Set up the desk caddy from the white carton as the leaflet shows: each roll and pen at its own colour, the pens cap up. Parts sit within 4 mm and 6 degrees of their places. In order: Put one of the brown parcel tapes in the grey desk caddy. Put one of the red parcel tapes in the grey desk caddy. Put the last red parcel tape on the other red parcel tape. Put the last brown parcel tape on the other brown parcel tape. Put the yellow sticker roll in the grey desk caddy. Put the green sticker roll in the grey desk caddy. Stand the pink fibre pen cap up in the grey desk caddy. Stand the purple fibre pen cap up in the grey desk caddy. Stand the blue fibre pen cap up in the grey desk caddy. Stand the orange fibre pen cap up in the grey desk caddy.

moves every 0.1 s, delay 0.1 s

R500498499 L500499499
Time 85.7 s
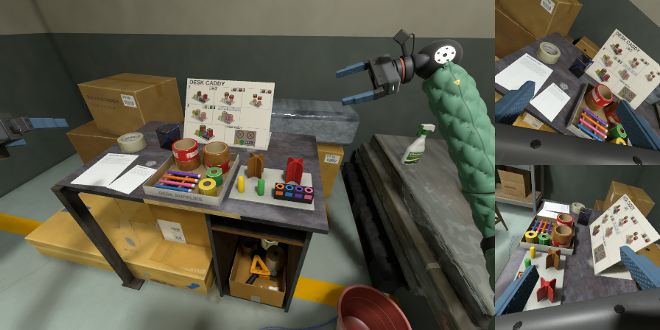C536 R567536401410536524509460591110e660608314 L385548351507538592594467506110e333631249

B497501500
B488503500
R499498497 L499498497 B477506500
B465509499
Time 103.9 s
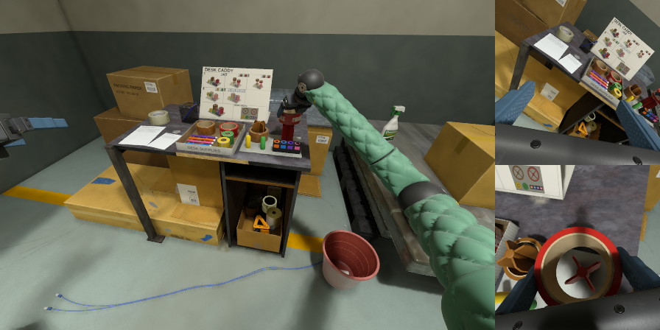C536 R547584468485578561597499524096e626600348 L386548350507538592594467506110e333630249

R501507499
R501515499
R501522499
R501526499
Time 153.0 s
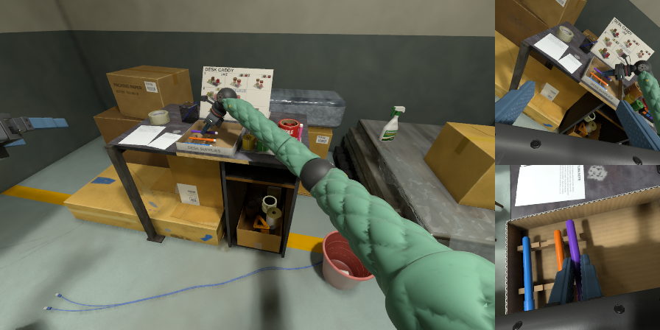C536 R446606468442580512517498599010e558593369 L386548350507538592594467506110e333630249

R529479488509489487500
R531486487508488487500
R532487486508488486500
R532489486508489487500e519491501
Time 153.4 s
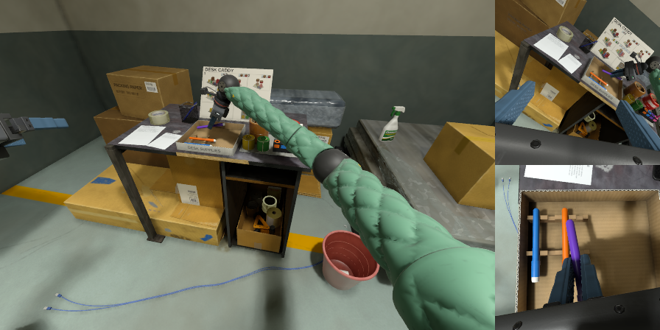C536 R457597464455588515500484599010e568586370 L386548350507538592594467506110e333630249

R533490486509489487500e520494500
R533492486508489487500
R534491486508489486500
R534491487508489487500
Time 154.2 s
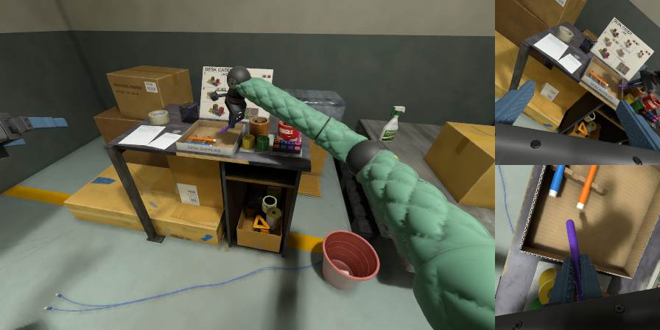C536 R483591453483594528460467586010e591578369 L386548350507538592594467506110e333630249

R534494487508489486500
R534494487509489486500
R534493487509489487500
R533494487508489487500
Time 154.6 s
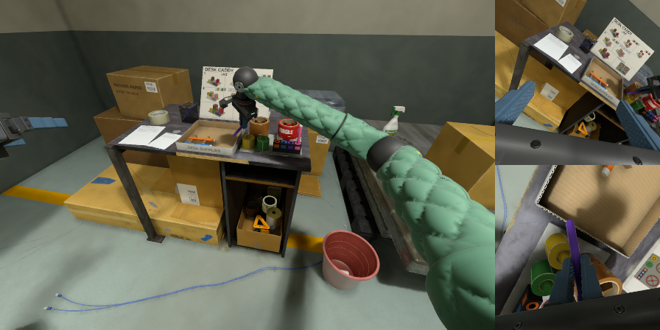C536 R497589448496592538441467574010e604573366 L386548350507538592594467506110e333630249

R533495488508489487500e526496490
R533495488508489487500
R534495488509489487500
R534494488509489487500
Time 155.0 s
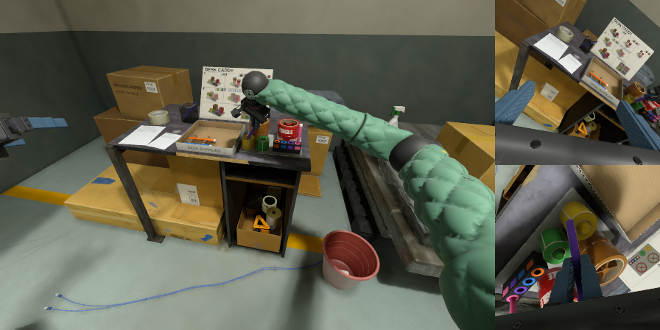C536 R510587444506587549425471559010e617570362 L386548350507538592594467506110e333630249

R533495488508489487500
R533495488508489486500
R533496489508489487500
R533496489509489487500
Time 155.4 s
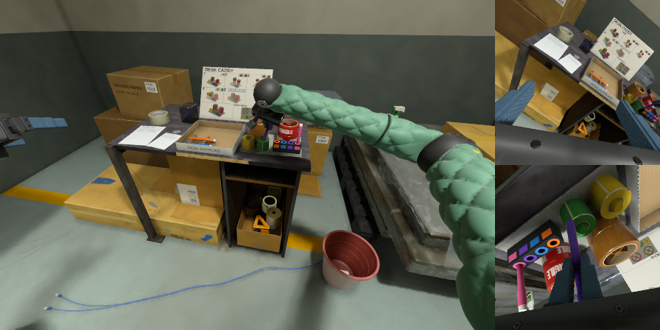C536 R523586439512578561412480543010e630566355 L386548350507538592594467506110e333630249

R533496489509489487500
R533498490508489487500
R533499492507490489500
R530502495506493492500
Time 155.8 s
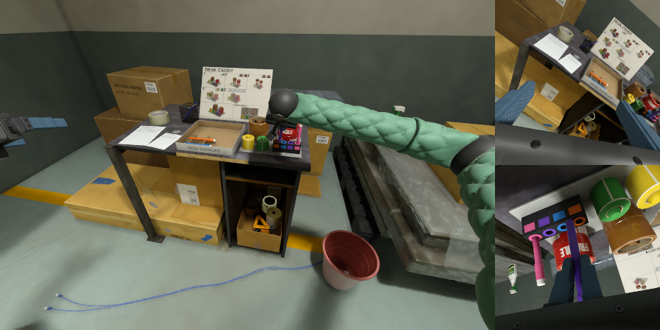C536 R536585435515567573404493526010e643563347 L386548350507538592594467506110e333630249

R523503498503496495500
R513503499
hold
R501499499
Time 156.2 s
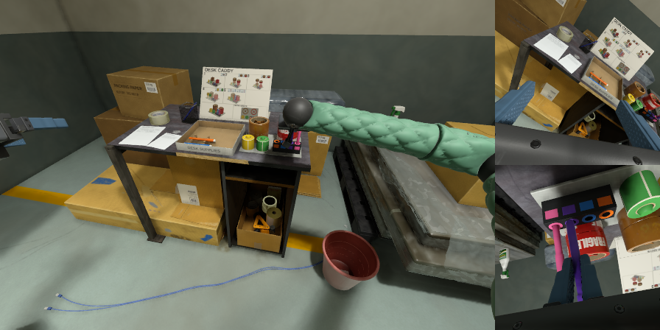C536 R546586435515562577402500519010e651563340 L386548350507538592594467506110e333630249

R501499500501500500500
hold
hold
R502499508
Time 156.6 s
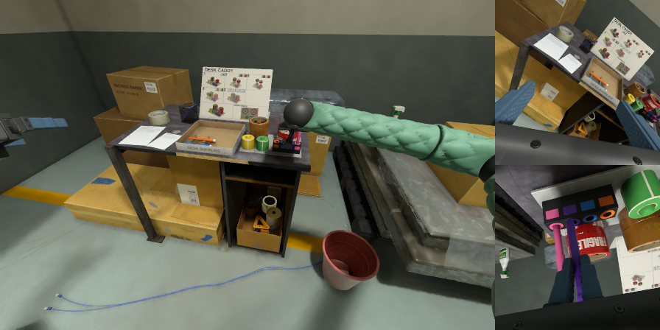C536 R546586435515561578402500519010e652563339 L386548350507538592594467506110e333630249

R503500517
R504501518
R503502512
R502502507
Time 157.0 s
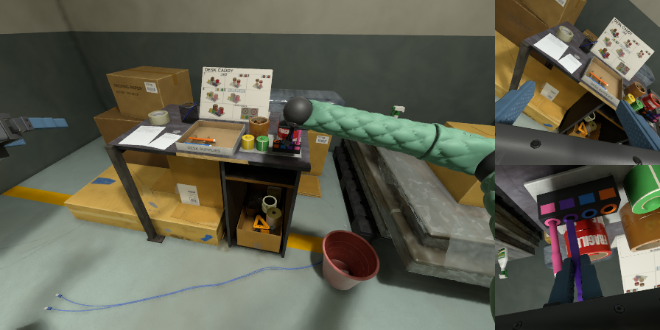C536 R547587440515561577402500519010e651563340 L386548350507538592594467506110e333630249

R501502505
R501503503
R501506502
R500509500
